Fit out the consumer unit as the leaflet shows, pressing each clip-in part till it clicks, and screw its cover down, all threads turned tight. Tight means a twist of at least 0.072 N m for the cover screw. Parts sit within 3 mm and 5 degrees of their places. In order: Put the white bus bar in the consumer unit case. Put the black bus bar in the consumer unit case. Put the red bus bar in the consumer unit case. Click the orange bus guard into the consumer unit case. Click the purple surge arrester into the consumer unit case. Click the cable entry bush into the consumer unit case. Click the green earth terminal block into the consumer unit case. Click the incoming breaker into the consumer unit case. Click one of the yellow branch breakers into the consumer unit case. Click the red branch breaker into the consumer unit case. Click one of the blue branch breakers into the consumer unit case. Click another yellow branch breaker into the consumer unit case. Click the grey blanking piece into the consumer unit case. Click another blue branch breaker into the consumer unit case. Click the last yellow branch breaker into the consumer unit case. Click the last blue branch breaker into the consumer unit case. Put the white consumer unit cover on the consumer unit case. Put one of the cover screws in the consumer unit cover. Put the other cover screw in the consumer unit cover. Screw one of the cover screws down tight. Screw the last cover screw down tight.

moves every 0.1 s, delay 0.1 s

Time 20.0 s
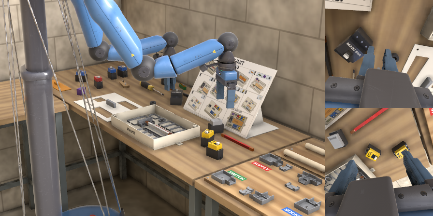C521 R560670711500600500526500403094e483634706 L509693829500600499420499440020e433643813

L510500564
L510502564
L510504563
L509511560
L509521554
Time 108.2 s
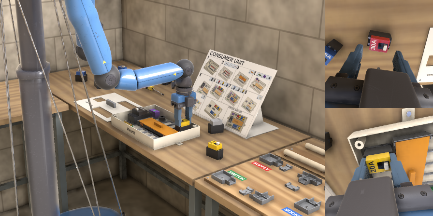C521 R521703740500600500420500440043e449643707 L415693895500600500536500407062e416645816

R499515500
R499516500
R499515500
R499511500
R499506500
R499501500
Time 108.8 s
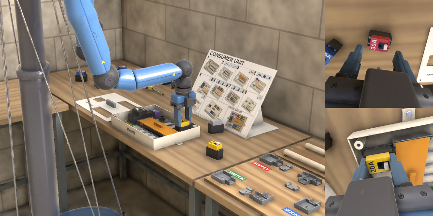C521 R521703740500600500420500440043e449643707 L415694895500600500536500407062e416645816

R499497501
hold
R499496501
hold
hold
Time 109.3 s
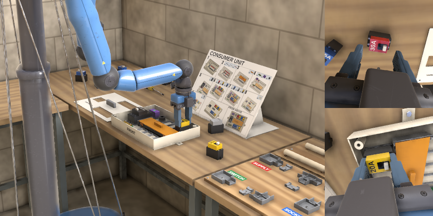C521 R521703740500600500420500440043e448643706 L416693895500600500536500407062e416645816

R499497501500500500519
hold
hold
hold
hold
hold
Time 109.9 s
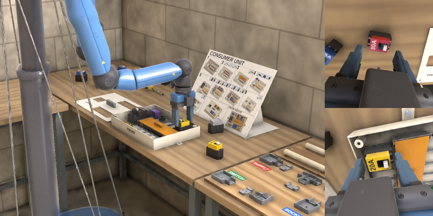C521 R521702740501600500420500440062e448643707 L415693895500600500536500407062e416645816

R500493497500501500500 L501506500
R499481493500502500500 L501518500500499500500
R496474479500508500500 L500524499
R492473458500518500500 L500523499
R489476444500525501500 L500516499
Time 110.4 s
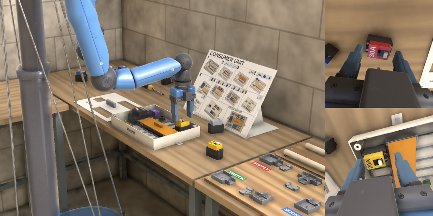C521 R520692730501600500412501453062e444644703 L416703895500600500536500407062e416645815

R488481438500527501500 L500506499
R489485437500527500500 L500501500
R489486438499526500500
R490488446499522501500
R493491461499516500500
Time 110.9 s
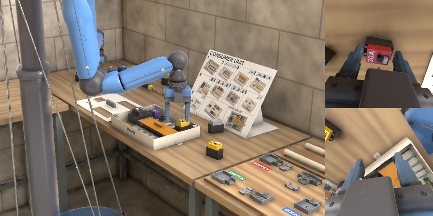C521 R514683697500600501400500499062e437645697 L416704895500600500536500407062e416645815

R495495477499510500500
R498498490
hold
hold
R500500500500501500500
